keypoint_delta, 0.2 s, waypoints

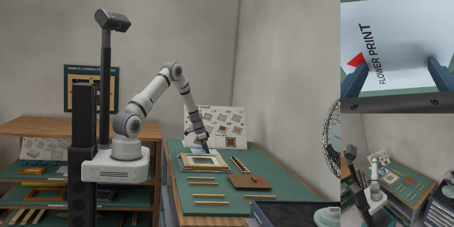R 254 537 1947, 36 93 3, -8 0 100, 90. Base. Camera 567, 1 16 99, 100 -5 0

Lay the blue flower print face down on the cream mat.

R453506495495502500496502500 B500500500
